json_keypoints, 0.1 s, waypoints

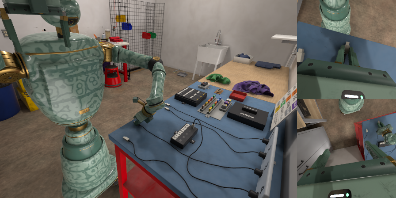R 379 -160 454, -1 0 -100, 0 100 0, 110. L 410 171 17, -55 -3 -84, -5 100 0, 14. Camera 882 -292 530, -57 66 -48, 74 67 4
{"right": {"points": [380.2, -159.6, 574.3, 379.5, -224.8, 454.4, 379.4, -94.8, 454.2]}, "left": {"points": [475.7, 173.9, 117.3, 409.3, 187.7, 16.8, 410.9, 153.9, 16.8]}}

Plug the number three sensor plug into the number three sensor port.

{"right": {"points": [379.1, -160.0, 574.5, 378.7, -224.9, 454.5, 379.2, -94.9, 454.5]}, "left": {"points": [475.7, 173.6, 119.3, 409.8, 180.6, 18.8, 410.7, 160.7, 18.8]}}
